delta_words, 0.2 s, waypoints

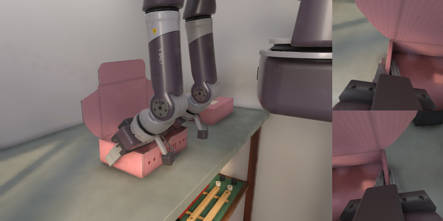R -13 288 740, -53 71 46, 56 -11 82, 17. L -134 287 564, -62 71 33, 57 12 82, 17. Base. Camera 318, 0 28 96, 100 1 0

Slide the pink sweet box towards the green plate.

R right 1 down 2 away 2 tipleft 1 close 4 L left 1 down 1 near 2 tipleft 1 close 3 B522449500
